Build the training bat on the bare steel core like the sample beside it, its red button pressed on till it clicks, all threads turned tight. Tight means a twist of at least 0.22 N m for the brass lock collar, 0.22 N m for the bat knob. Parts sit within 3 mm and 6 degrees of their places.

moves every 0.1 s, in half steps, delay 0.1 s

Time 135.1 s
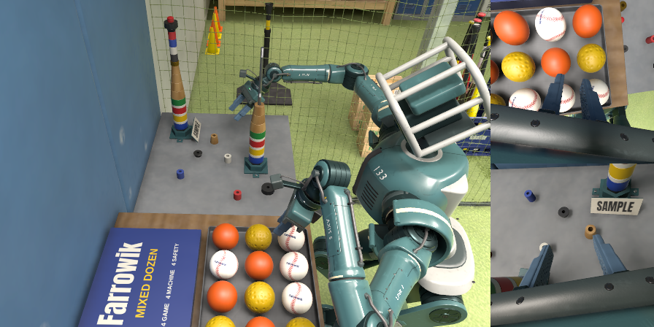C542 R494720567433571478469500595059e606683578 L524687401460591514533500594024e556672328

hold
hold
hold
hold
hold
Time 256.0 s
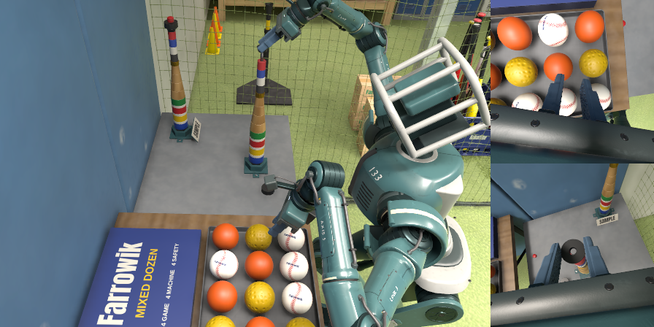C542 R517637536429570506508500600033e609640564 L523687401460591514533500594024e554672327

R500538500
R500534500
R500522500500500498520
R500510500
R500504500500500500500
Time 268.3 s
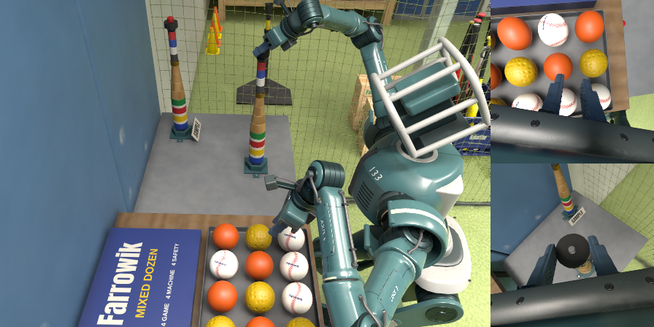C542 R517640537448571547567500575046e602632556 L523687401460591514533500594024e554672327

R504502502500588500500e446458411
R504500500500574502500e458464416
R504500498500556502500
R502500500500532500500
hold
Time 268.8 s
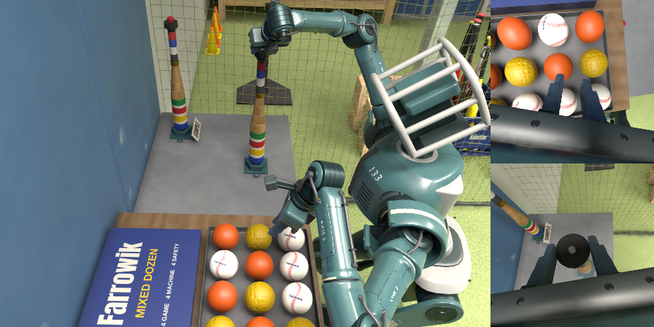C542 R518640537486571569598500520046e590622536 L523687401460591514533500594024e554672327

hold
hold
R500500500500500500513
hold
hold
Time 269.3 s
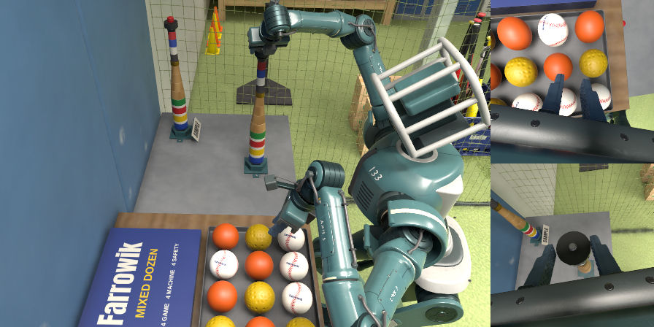C542 R518640537487571569598500518051e588622534 L523687401460591514533500594024e554672327

hold
R498502500500488500500
R496502502500466500500
R494502503500440500500
R492502501500418500500
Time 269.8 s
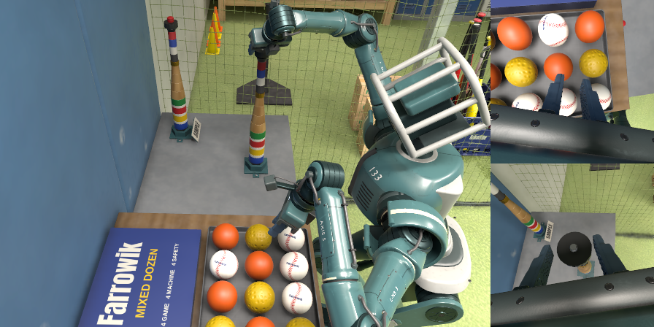C542 R517640537480571568596500528059e591623537 L523687401460591514533500594024e554672327

R490504499498406500500
R492504497498400500500e562556592
R494502495498400500500e554564584
R497500492500400500500
R495502489500400500500
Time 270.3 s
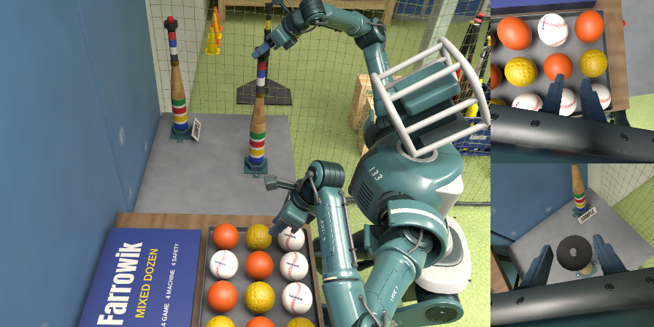C542 R516641537437571531545500589059e606634559 L523687401460591514533500594024e555672327

R497502490500400500500
R501500490500400500500
R503500490500400500500
R503500492500400500500e462516498
R505500492500398500500
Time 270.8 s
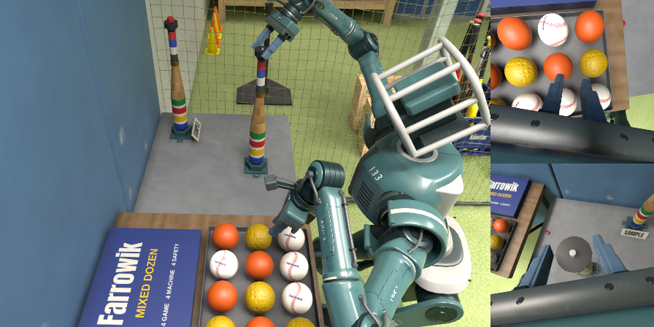C542 R516641534436571470458500591059e606649570 L523687401460591514533500594024e555672327

R507500493500408502500
R507502493500426502500
R504500496500464500482
R500500500500510500500
R496500504502554500500
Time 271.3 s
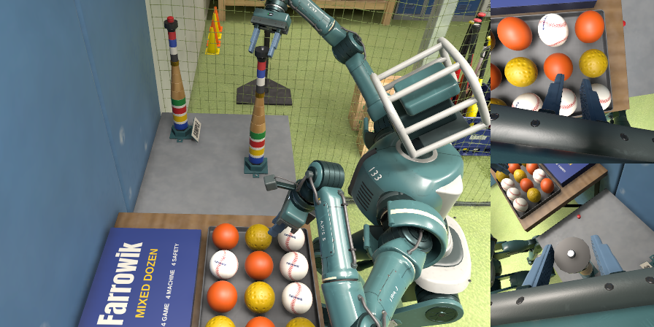C542 R517641533469571436410501544049e592649565 L523687401460591514533500594024e554672327

R493502505502582500500
R493502507500596500500e571494519
R495502510500600500494e558482505
R495502510500600500500e537468491
R497502510500600500500
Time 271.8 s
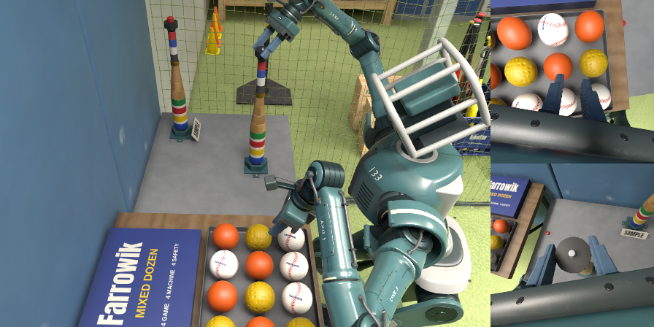C542 R516641534436571470458500591046e607649569 L523687401460591514533500594024e554672327

R499502510502600500500
R501502510500600498500
R503502510500602498500
R505502509500602498500e460424418
R507500507500602498500
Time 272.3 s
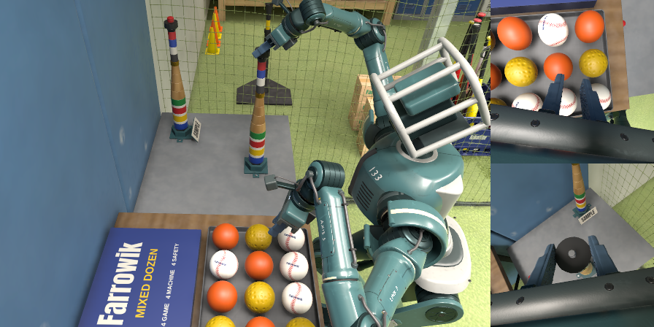C542 R516641537439571536552501585046e606635559 L523687401460591514533500594024e554672327

R509500507502602498500
R510500503502592500500
R508500501502576500500
R506500499500548498500
R502500498500522498500
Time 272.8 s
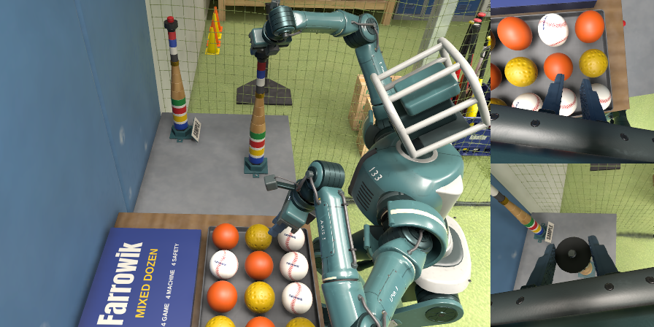C542 R517641539483571569597501523046e591623538 L523687401460591514533500594024e554672327

hold
hold
hold
R500500500500500500513
hold
hold
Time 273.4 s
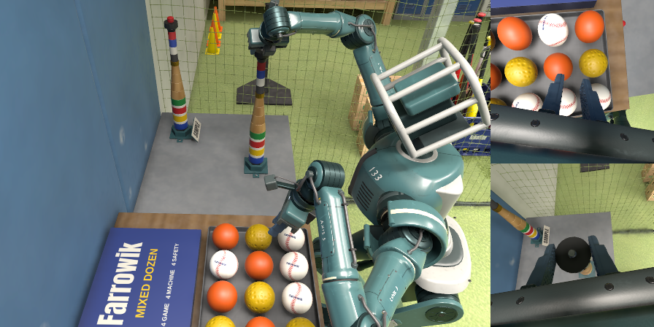C542 R518641538487571570598501518051e589623535 L523687401460591514533500594024e554672327

hold
R500500500500488498500
R496500500500466498500
R494500499498442500500
R492500497498420500500e563522576
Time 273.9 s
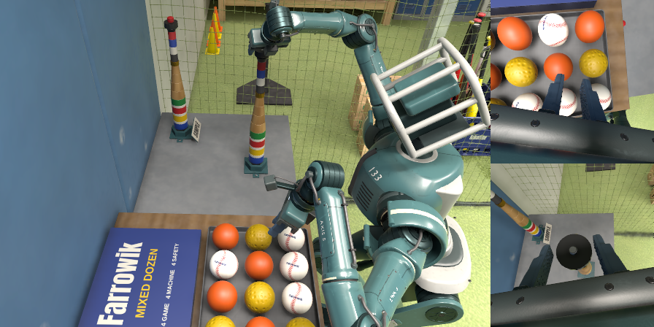C542 R517641538480571568596500529059e591623538 L523687401460591514533500594024e554672327

R492500495500406500500e568538587
R495500493500400500500e562554590
R495500491498400500500
R495500489498400500500
R495502489500400500500
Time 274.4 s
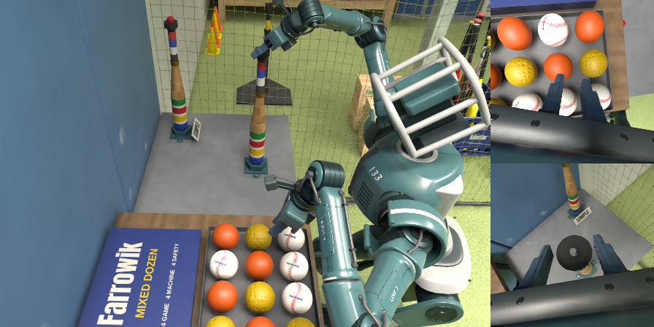C542 R516641537440571537552500585059e606634559 L523687401460591514533500594024e555672327

R497502490500400500500
R501500492500400500500e497548528
R503500490500400500500e481532514
R505500490500400500500e460520500
R505500490500400500500e439508486
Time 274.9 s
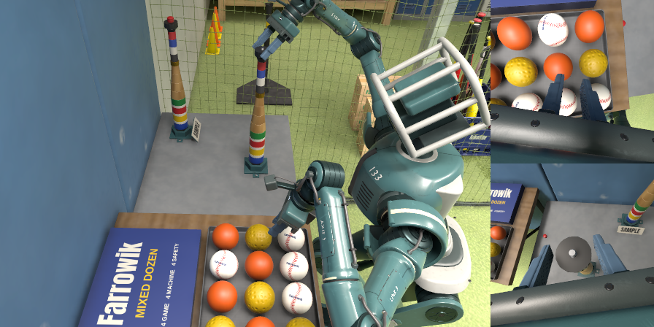C542 R516641534436571470458501591059e607649569 L523687401460591514533500594024e555672327

R507500493500408502500
R507500495500426502500
R502500498500464502481
R498500500500510500500
R496500502502552500500
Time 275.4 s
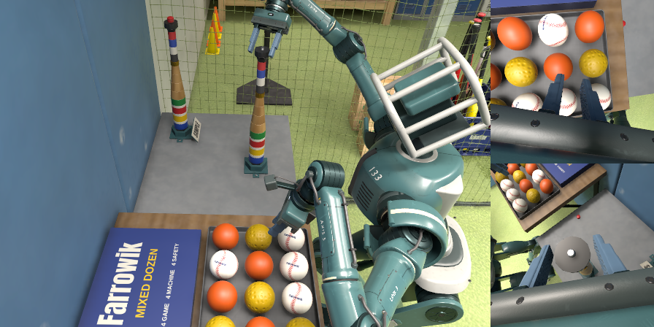C542 R517641533469570436410501544056e592649565 L523687401460591514533500594024e554672327

R495500506502582500500
R493502507502596500500e571492519
R495502510500602500500e558480505
R495502510500600500500e537468491
R497502510500600500500
